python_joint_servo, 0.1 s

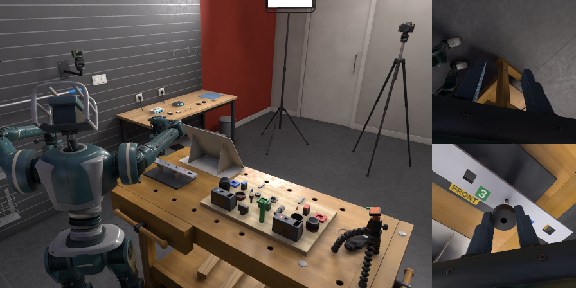R joints 104 41 -115 68 -74 79 -159, 572 -320 147, 1 0 -100, -4 100 0, 29. L joints 107 39 -119 74 -72 77 99, 558 282 145, 0 0 -100, 93 -36 0, 50. Torso joints 475. Base. Camera -1198 -402 969, 91 -14 -40, -15 -99 -1
right.servo_j([1.819, 0.718, -2.007, 1.188, -1.297, 1.386, -2.774])
right.gripper.move(0.029)
left.servo_j([1.870, 0.684, -2.074, 1.296, -1.257, 1.344, 1.720])
left.gripper.move(0.050)
torso.move(0.475)
base.move(0.000, 0.000, 0.000)

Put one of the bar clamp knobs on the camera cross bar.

right.servo_j([1.770, 0.706, -2.007, 1.179, -1.312, 1.343, -2.790])
right.gripper.move(0.000)
left.servo_j([1.870, 0.685, -2.074, 1.298, -1.258, 1.344, 1.721])
